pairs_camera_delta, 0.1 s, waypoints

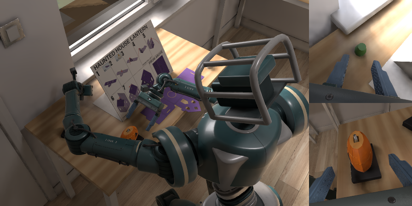R -68 80 1297, -52 85 -2, -78 -47 40, 98. L -332 -56 1456, 2 0 100, 100 3 -2, 41. Base. Camera 1139, 1 -65 -76

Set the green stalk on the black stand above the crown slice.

R: position x=-9 y=+42 z=+32 rotation rx=-0.1 ry=+0.2 rz=+0.1 | L: position x=+1 y=-10 z=+44 rotation rx=+0.1 ry=-0.2 rz=-0.1 | base forward=+0 left=+0 turn_left=+0.0
